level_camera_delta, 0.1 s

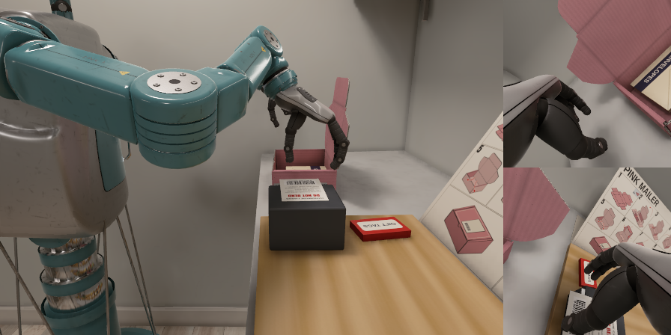R 110 160 591, -3 100 2, 92 3 -39, 73, tips 15 4 124, 21 92 126, 4 91 125. L 104 152 1014, 11 99 -2, -98 11 17, 28, tips 15 -17 124, 15 -76 125, 6 -44 75. Base. Camera 1118, -1 28 96, 100 4 0

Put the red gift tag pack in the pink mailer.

R531502462501542502502t500498500i500500500m500502500 L500500500500500500501t500501500i500500500m500500500 B500500500
